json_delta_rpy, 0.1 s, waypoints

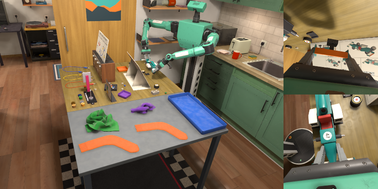R 432 -345 69, 21 50 -84, 92 -39 0, 33. L 661 -41 109, 40 -57 -72, 83 56 2, 88. Base. Camera 2180 1169 954, -64 -57 -51, -69 72 6

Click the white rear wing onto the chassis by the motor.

{"right": {"position": {"x": 0.2, "y": -0.1, "z": 0.3}, "grip": 0.01}, "left": {"position": {"x": -49.6, "y": -28.6, "z": 16.3}, "rotation": {"roll": 0.1, "pitch": 0.0, "yaw": -20.9}, "grip": 0.71}, "base": {"forward": 0.0, "left": -0.3, "turn_left": 0.1}}
